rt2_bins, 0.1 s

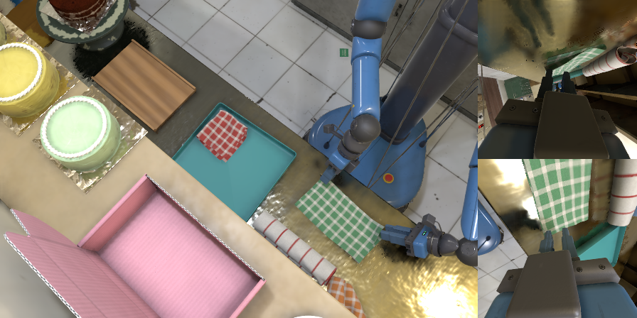R 461 -15 869, 48 -2 -88, 88 -3 48, 20. L 475 221 864, 27 -75 -61, 90 -3 44, 20. Base. Camera 863 78 2078, -20 -26 -94, -69 73 -5

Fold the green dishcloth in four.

0 126 128 135 128 135 128 200 124 131 136 134 129 131 200 128 128 128
